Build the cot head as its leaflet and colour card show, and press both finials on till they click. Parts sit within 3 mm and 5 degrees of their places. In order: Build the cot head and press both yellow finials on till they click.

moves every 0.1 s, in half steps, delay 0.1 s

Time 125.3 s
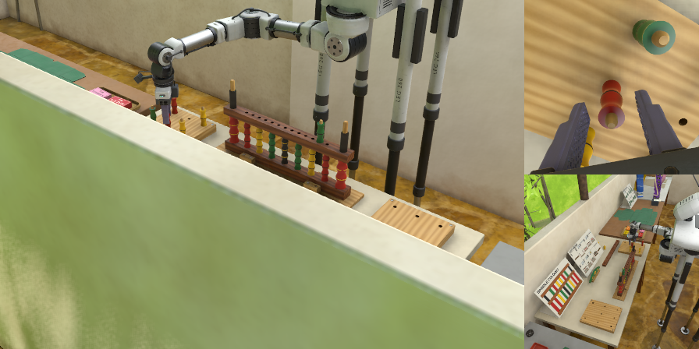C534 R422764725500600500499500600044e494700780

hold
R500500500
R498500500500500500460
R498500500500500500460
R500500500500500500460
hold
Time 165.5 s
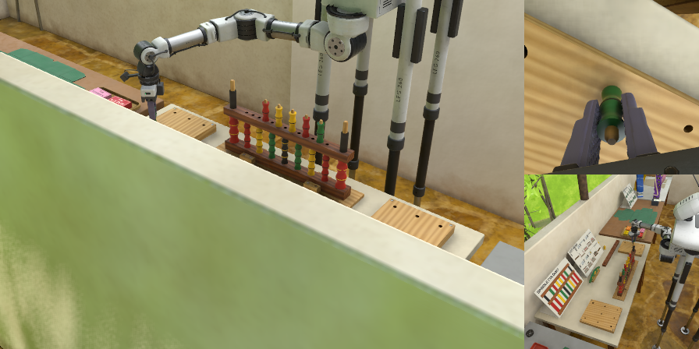C534 R409766736501600501498499600020e490699774

R517434488
R539424472
R559424458
R573428449
R576432446
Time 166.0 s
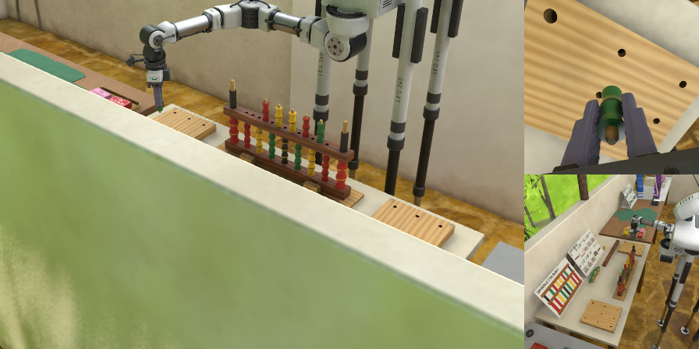C534 R418749730500600501498499600020e493690778

R579436444
R581438445
R581440443
R581440443
R582440441
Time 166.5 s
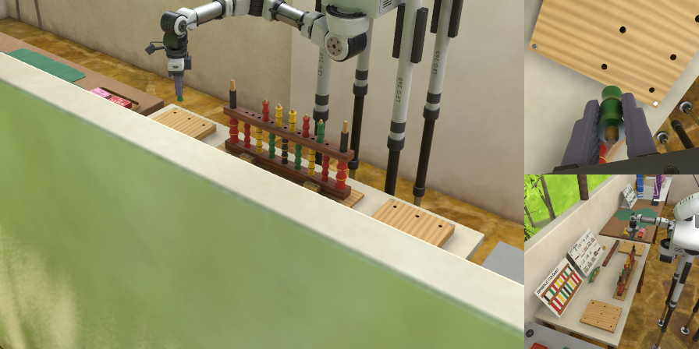C534 R437733716500600501499499600020e497681783

R582440441
R582442441
R583446443
R587448444
R591454445
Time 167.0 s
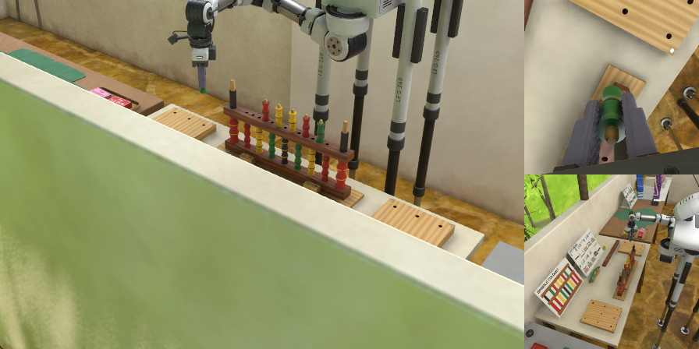C534 R458718702500600501499499600020e499672782

R596462448
R601472456
R607486463
R605504471
R588526482
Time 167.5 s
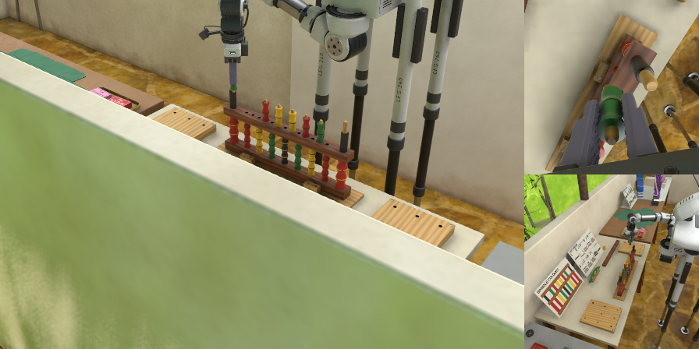C534 R483711691499600501499499600020e499664779

R566540491
R538542496
R515532499
R502518499
hold
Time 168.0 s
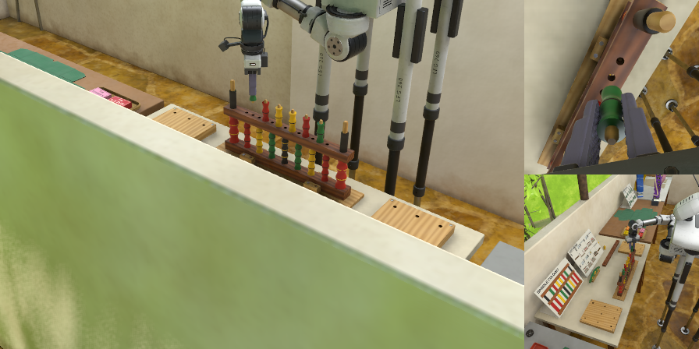C534 R494719689500600500499500600020e499666779

hold
hold
R500520500
R500540500
R500546500
R500538500
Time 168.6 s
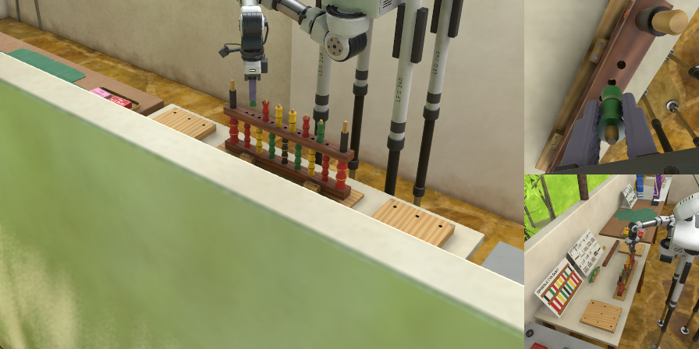C534 R494725689500600500499500600020e498668779

R500530500
R500524498
R500518500
R500516500
hold
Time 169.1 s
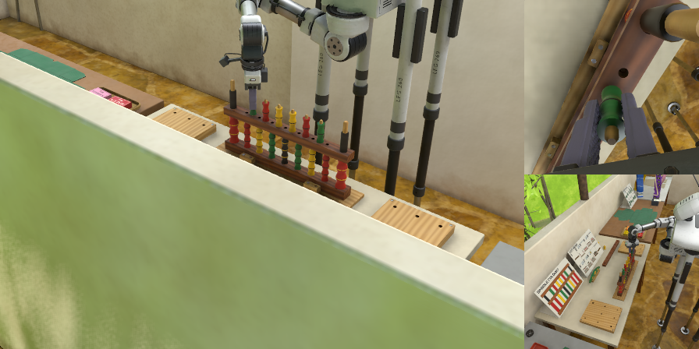C534 R494731689500600500498500600020e497671779

R500504500
hold
hold
R500500500500500500524
hold
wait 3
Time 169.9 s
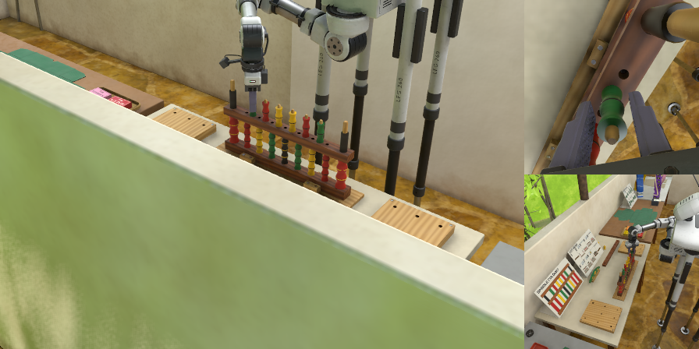C534 R494732689500600500498500600040e497672779

hold
R500494500
R500484500
R500464500
R498444500500502500500
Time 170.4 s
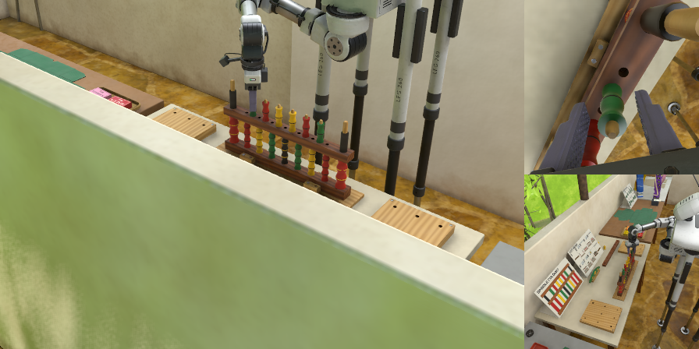C534 R494730689500600500498500600044e497671779

R491440494500504500500e508466494
R478454487500508500500
R458480478500512500520
R434506468500516500500
R414528464500520500500
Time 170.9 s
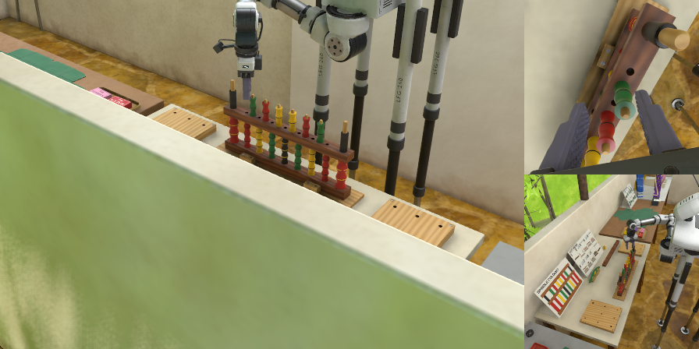C534 R488720686500600500505500600047e497665777

R404542463500524500500
R401550467500526500500
R400554471500526502500
R400556473500526502500
R399558476500526502500
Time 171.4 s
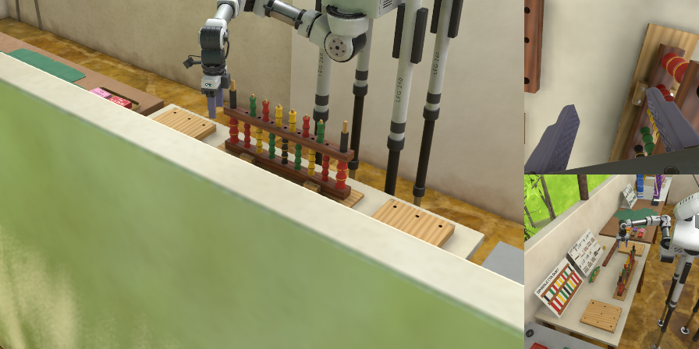C534 R464731678501600501526499597064e489670765

R398560478500526502500
R400560481500528502500
R400560481500526502500
R402562479500526502500
R402566479500524502500
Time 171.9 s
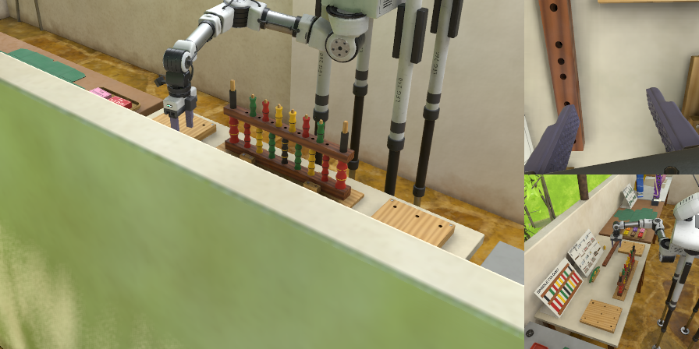C534 R439746673501600501547499588064e482679753

R404568480500522502500
R416570482500518502500
R433574487500516502500
R457566490500512502500
R479550495
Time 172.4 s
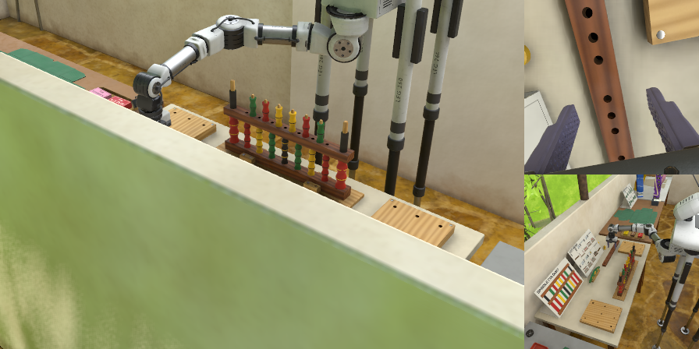C534 R419763668501600501561499579064e477690737

R492528498500502502500
hold
hold
hold
R500524500
R500548500
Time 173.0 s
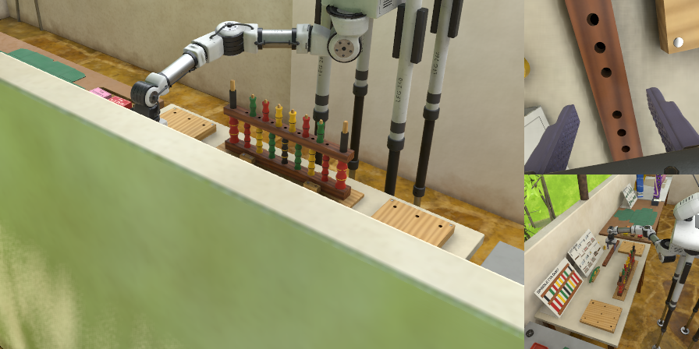C534 R418768668500600501563499578064e477694734

R500562500
R500552500
R500532502
hold
hold
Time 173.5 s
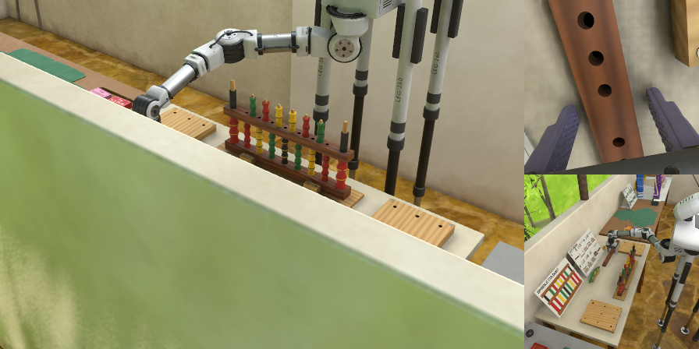C534 R418779668500600501563499578064e477700733

R500498500500500500460
R500500500500500500460
R500500500500500500460
R500500500500500500460
R500500500500500500460
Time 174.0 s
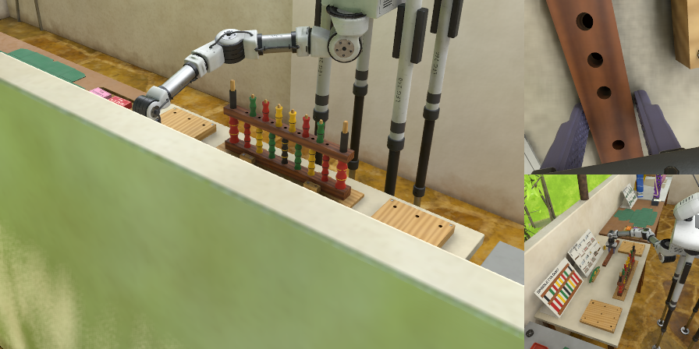C534 R418780668500600501563499578038e477700733

R500500500500500500490
R500498500500500500490
R500488500500500500490
R504474499
R515450499
R531432501
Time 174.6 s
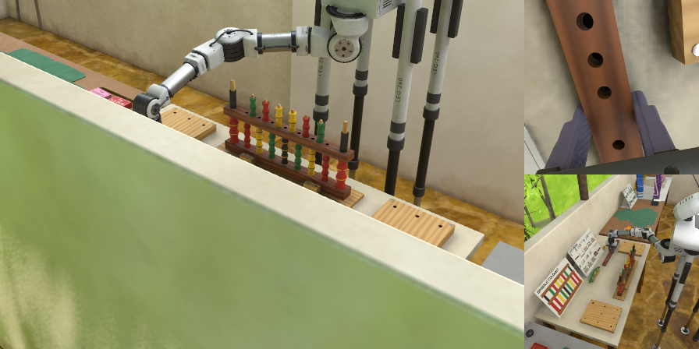C534 R418777668500600501562499578037e477699733

R553422502
R573420503
R586422502
R590426500
R592428501
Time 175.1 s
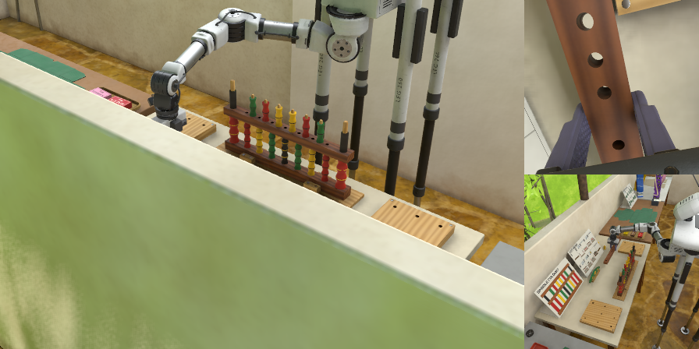C534 R434758668499600501563500578037e478687744

R592430501
R594430501
R594432501
R594432501
R594432501
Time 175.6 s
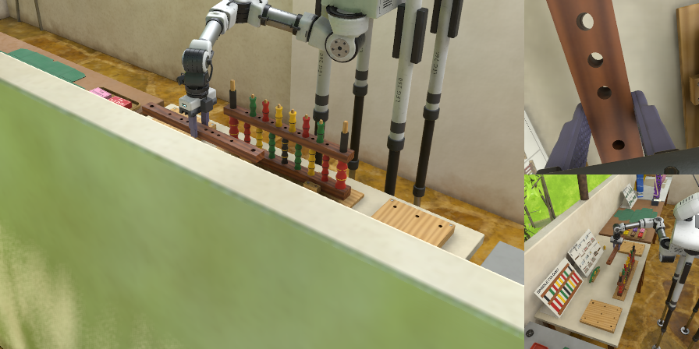C534 R457741669499600501563500578037e483675754

R594432501
R594432501
R595432499
R597434500e510480509
R596434502e503494503
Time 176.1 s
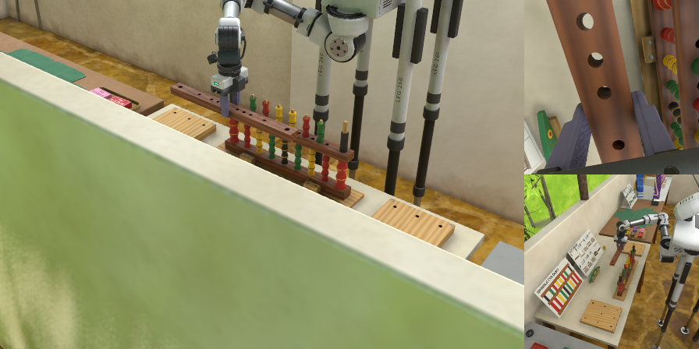C534 R480724669499600500563500578037e488664759

R596436502e502490499
R596436502
R598438500
R597444500e497490479
R588454500e490500473
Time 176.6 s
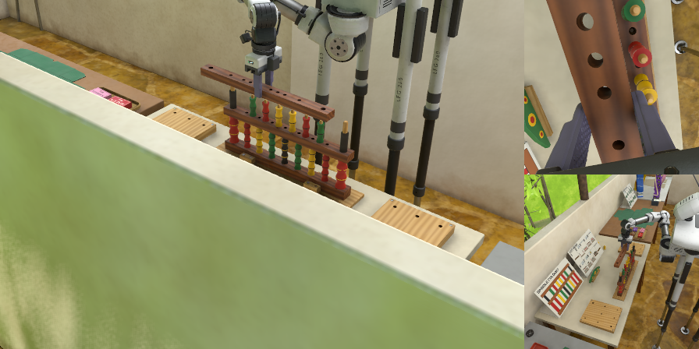C534 R504708670499600500563500578037e490658758

R570478500
R551498500500502498500
R531514499
R513520499
R502514499
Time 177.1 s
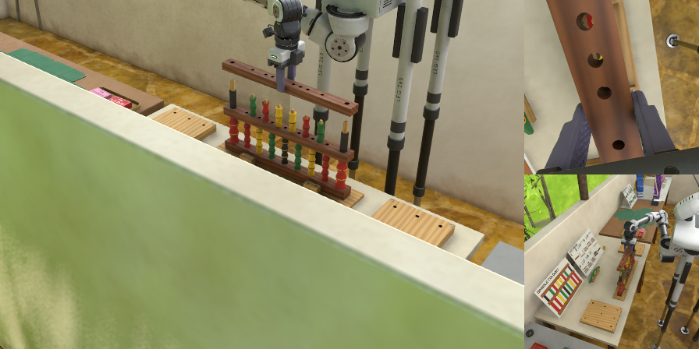C534 R518706670500600501564500577037e489657754

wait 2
R500498500
hold
R500506500
R500518502500498500500
R500526502
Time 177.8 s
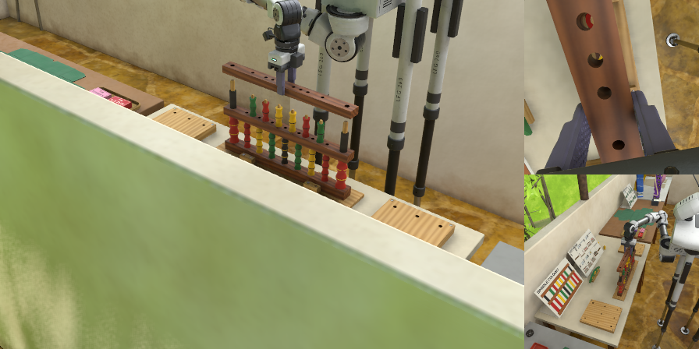C534 R518708669500600500564500577037e488658754

R500526500
R500520500
R500514500
R500510500
R500508500
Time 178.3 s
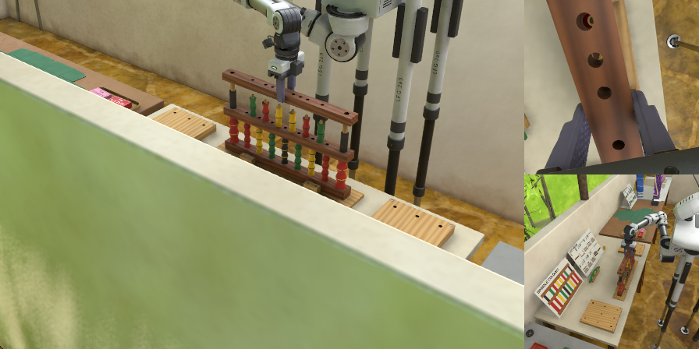C534 R518714670500600501563500578037e487661754

hold
hold
hold
R500514500
R500528500
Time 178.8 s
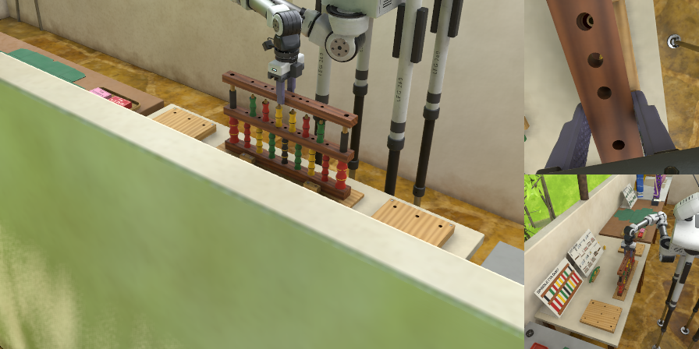C534 R518715670500600500563500578037e487661754

R500532500
R500522500
R500516500
R500512500
R500508500
